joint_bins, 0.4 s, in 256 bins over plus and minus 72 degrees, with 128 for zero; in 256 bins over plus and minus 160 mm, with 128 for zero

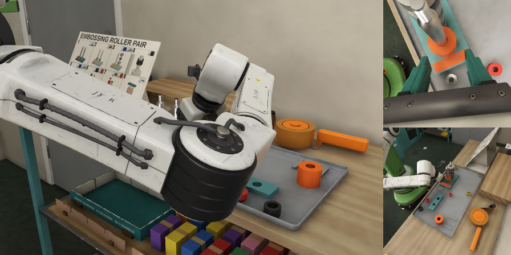R joints 66 70 -89 105 -85 74 -49, 762 39 91, 5 54 -84, 100 -9 0, 59. Torso joints 404. Camera 248 -585 432, 60 71 -37, 76 -64 0

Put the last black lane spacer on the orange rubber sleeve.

152 127 129 137 115 122 158 142 128
